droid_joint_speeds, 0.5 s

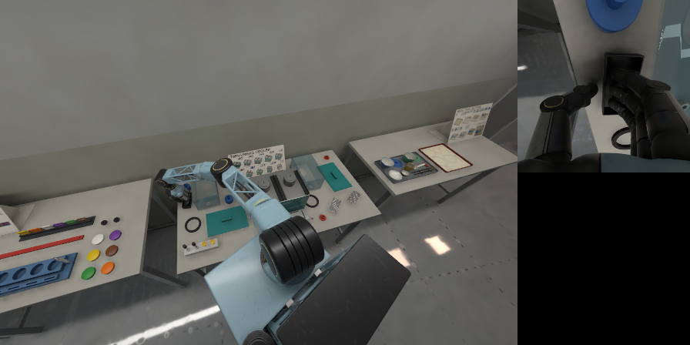R joints 11 109 77 51 -99 73 166, 855 190 28, -4 -7 -100, -53 -84 8, 19, tips 0 -22 176, 30 20 178, 0 20 178, -30 20 178. Torso joints 753. Base. Camera 0 157 1158, 49 -39 -78, -62 -79 0

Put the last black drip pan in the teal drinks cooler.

[0.00, 0.00, 0.00, 0.00, 0.00, 0.00, 0.00, 0.98, 0.000, 0.016, 0.000, 0.000, -0.021, 0.000, 0.000, -0.019, 0.000, 0.000, -0.017, 0.000, 0.000, 0.000, 0.000, 0.000]
